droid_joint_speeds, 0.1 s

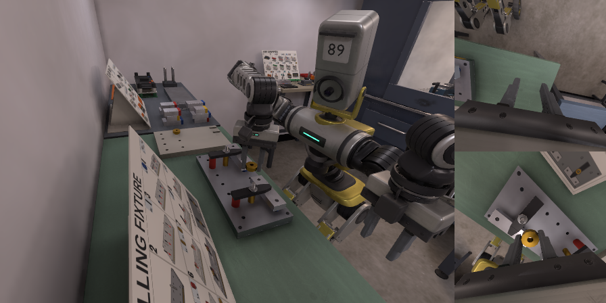R joints 126 1 -100 73 -53 93 -159, 402 59 111, 0 0 -100, 76 -65 0, 32. L joints 151 75 -118 107 -66 115 29, 329 376 118, 0 0 -100, 8 100 0, 42. Torso joints 240. Base. Camera 722 474 449, -43 -75 -50, -88 47 6

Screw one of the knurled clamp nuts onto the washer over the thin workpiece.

[-0.14, -0.26, 0.04, -0.24, -0.12, 0.00, -0.15, 0.85, 0.00, 0.01, 0.00, 0.00, 0.00, 0.01, -0.01, 0.62, -0.002, 0.000, 0.000, 0.00]
